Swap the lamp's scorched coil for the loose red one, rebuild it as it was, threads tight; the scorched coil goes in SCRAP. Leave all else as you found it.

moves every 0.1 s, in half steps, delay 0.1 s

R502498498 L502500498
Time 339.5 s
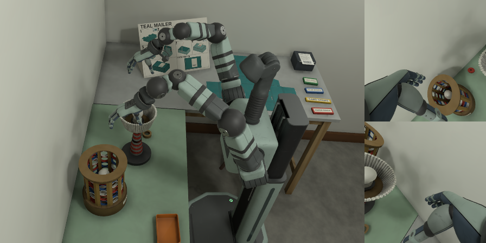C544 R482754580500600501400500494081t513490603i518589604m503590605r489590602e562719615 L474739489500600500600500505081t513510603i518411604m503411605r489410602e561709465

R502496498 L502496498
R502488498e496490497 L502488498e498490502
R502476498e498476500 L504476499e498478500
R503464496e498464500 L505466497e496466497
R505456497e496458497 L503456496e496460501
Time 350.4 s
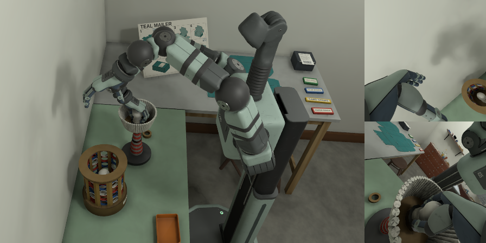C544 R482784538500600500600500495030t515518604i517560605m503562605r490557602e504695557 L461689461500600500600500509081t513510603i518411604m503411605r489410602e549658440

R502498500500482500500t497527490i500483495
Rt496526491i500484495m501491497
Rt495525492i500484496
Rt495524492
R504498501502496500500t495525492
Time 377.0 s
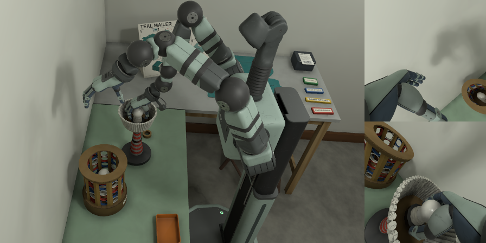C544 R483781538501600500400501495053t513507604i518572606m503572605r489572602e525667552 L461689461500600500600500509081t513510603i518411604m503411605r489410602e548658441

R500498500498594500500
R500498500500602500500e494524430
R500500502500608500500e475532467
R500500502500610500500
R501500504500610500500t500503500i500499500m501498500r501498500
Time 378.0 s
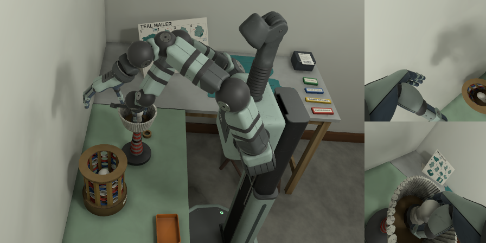C544 R482781537499600500532501595045t513511604i518568605m503568605r490568602e515681529 L461689460500600500600500509081t513510603i518411604m503411605r489410602e549658440

R503504505500586500500t500503500i500495500m500494500r500496500
R504502503500564498500t500503501i500496501m500492501r500495500
R504500501500544498500i500495500m500495500
R504500501500520500500t500501500i500495500m500498500r500496500
Rt501507499m500497499r500496500
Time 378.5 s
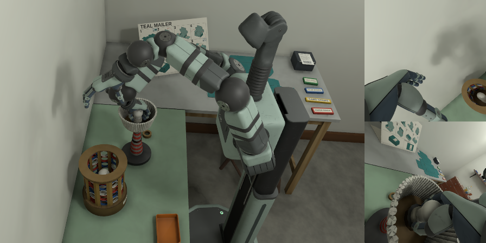C544 R482782538500600500586500552035t513515605i518563605m503562606r490561602e507689539 L461689461500600500600500509081t513510603i518411604m503411605r489410602e549658440

R502500498500500500500t502522494i500489498m500493498
Rt504535487i499482495m500489497
Rt504537485i499480494m500488496
Ri499478493m500486496r500498500
Ri500477493
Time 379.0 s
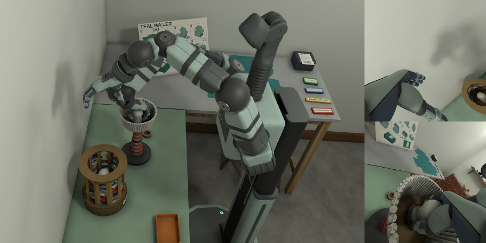C544 R482782538500600500587500550031t513518604i517562605m503561605r490557602e507690539 L461689460500600500600500509081t513510603i518411604m503411605r489410602e549658440

Rt504534486i500478493m501487496
R504500501500498502500t503530489i499481495m501488497
R504500499500486502500t502526492i498484496m501490497
R504500499500468500500t501520494i498487497m501492497
R504500499500446500500i499487497
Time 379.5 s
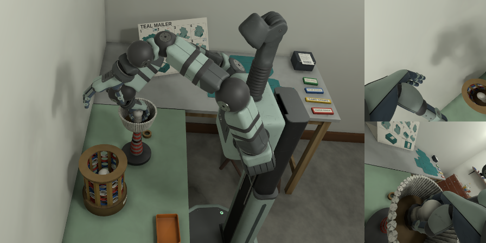C544 R482782538499600500585501553031t513518604i518562605m503561606r490555602e507689539 L461689460500600500600500509081t513510603i518411604m503411605r489410602e549658440

R504500499500426500500t500518495i499489497m501493498
R504498499500406502500t500521494i499487497m501492498
R504498499500394502500t501528491i499483495m500490497
R504500499500392502500t502532489i500480495m500489497
R504498499500390500500t502533487i500479494m501488496
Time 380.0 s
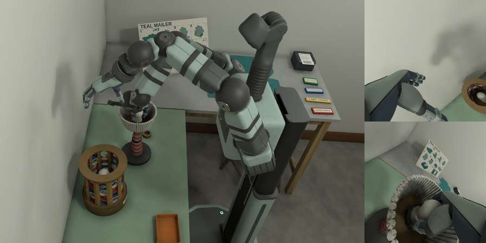C544 R482782538500600499530501595031t514518604i517562605m503561605r490555602e515681530 L461689460500600500600500509081t513510603i518411604m503411605r489410602e549658440

R504498499500388500500
R504500499500390502500t501532488
R504500499500390502500t500530489i498480494
R504500501500392502500e508474550
R504500501500396500500t500526491i498482495m500489497
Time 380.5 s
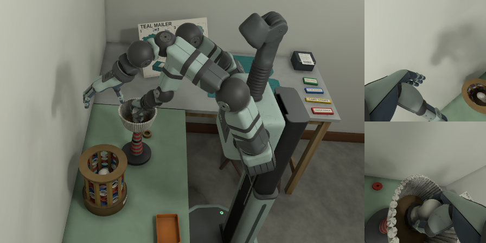C544 R483782538500600500436500576031t514519604i519562605m504561605r490555602e524671529 L461689460500600500600500509081t513510603i518411604m503411605r489410602e549658440

R504500501500402500500t500524493i499484496m500490497
R504500501498412500500t500523493
R506500501498420502500t500522493
R506500501498422502500t500521494i499485496
R504502501500422500500t501525493i499483496m501489497
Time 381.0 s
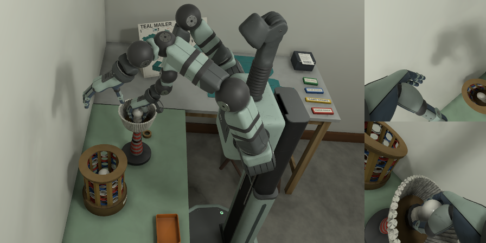C544 R483782537501600500400501502031t513519604i518563605m503562605r490555602e524668556 L461689460500600500600500509081t513510603i518411604m503411605r489410602e549658440

R504502503500418500500t502528491i499481495m501488497e518534621
R504500503500414500500t502529490i499481495m501488496e515530586
R502502500500404500500t502528490
R502502500500394500500t502527491
R502500500500388500500
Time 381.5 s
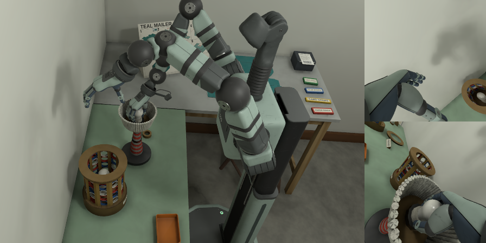C544 R483782537501600501426501432031t512519604i518562605m503562605r490555602e527675583 L461689461500600500600500509081t513510603i518411604m503411605r489410602e549658440

R502500500500388500500
R502500500500390500500t501525492i499482496
R502500500500390500500
R502500500502388500500t501524493i499484496m501489497
R502500500502388500500t501523493
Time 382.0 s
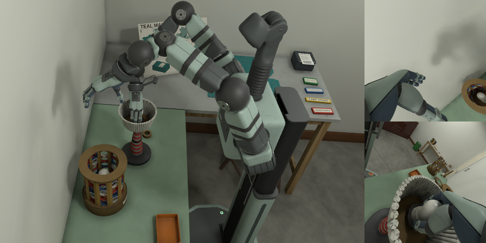C544 R483782538500600501518501402031t512518604i518562606m503561605r490555602e519681579 L461689461500600500600500509081t513510603i518411604m503411605r489410602e548658440

R502500498502390500500t501522493i499485496m501490497
R502500498502390500500
R502498498502388500500t501523493
R502498498502392500500t502526492i500484496
R503496496502402500500t502528491i500483496m501489497
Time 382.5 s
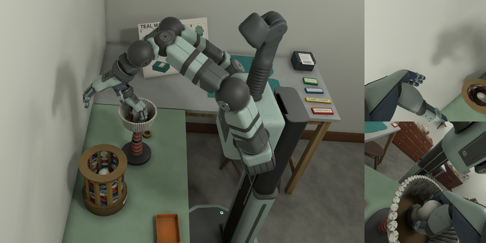C544 R483782538499600500593501463031t512518604i517562605m503561605r490555602e509685553 L461689461500600500600500509081t513510603i518411604m503411605r489410602e549658440

R503494496500416500500t502526492i499485496m501490497
R502494498500440500500t501520495i499488497m501492498
R502496500500462500500t501519495
R502498502500482500500i499488497
R502498502
